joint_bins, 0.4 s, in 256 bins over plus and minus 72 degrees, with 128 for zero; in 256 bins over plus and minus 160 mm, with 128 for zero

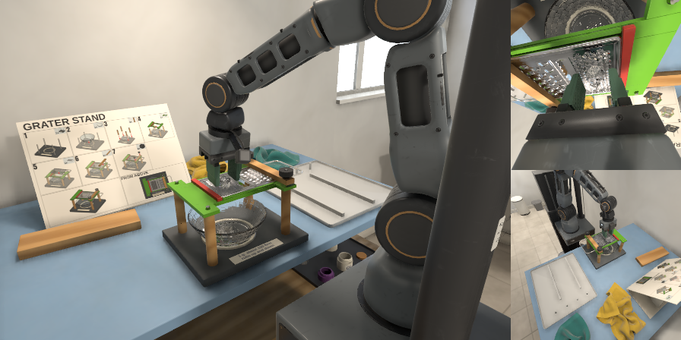R joints -21 4 115 -4 53 25, 433 135 1028, 16 0 -99, 2 100 0, 40. Torso joints 472. Base. Camera -163 477 1305, 76 -54 -36, -59 -81 -2

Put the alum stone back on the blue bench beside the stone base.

126 124 136 119 114 137 109 128 128 128 128
